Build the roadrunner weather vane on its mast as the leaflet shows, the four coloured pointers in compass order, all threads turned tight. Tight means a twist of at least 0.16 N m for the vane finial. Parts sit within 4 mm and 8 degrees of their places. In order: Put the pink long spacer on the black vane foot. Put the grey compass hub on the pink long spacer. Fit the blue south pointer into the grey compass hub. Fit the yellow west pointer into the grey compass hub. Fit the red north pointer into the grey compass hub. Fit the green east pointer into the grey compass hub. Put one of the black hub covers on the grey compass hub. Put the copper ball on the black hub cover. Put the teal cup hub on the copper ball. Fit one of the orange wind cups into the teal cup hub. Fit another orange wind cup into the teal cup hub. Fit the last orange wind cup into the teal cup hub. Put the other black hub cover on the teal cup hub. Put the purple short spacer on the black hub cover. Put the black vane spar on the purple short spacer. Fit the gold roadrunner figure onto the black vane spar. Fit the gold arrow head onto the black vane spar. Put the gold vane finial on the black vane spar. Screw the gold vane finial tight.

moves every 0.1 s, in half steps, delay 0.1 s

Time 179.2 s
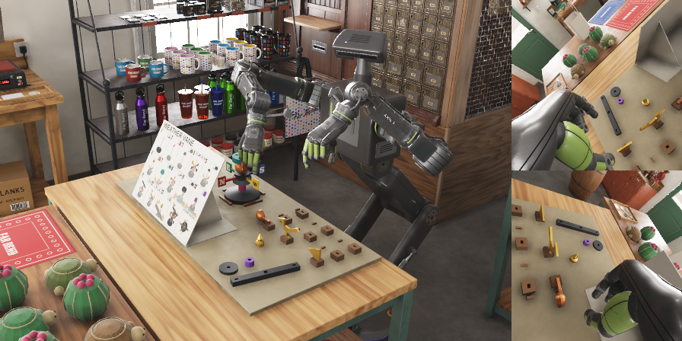C525 R498703689500600500477500403009t515530624i516564625m506544575r490540566l479539559e486650789 L541672636500600500592500540039t515491624i515416626m506456574r490460566l479461560e623669640

hold
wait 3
B500500499
R500498504 B499506491
B497519475
B496532458
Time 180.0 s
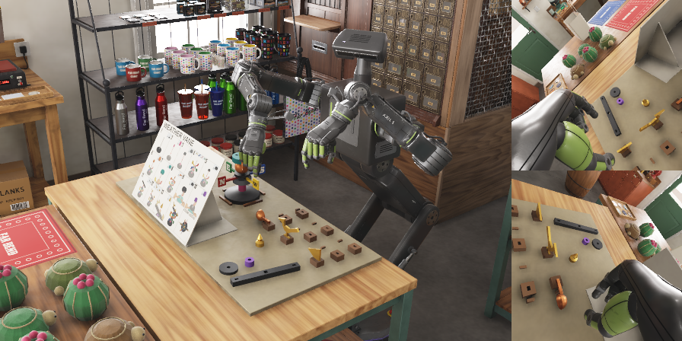C525 R498704689501600500474500403009t515530624i516564625m506544575r490540566l479539559e487651788 L540672637500600500592500539039t515491624i515416626m506456574r490460566l479461560e623669639

B496542445
B496547439
B495546440
B496540447
B497529461
